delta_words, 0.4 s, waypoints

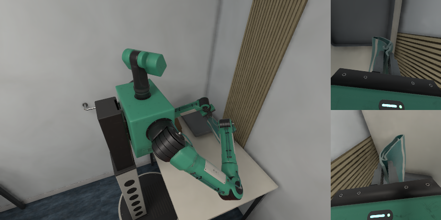R 436 877 797, 38 87 31, -86 46 -23, 12. L 351 875 1026, 38 87 31, 86 -46 23, 11. Base. Camera 1080, -2 62 79, 100 2 0

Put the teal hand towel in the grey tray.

R up 1 away 161 tipaway 3 ccw 1 tipleft 7 close 4 L left 8 up 2 away 159 tipaway 3 ccw 1 tipleft 6 close 4 B500500500
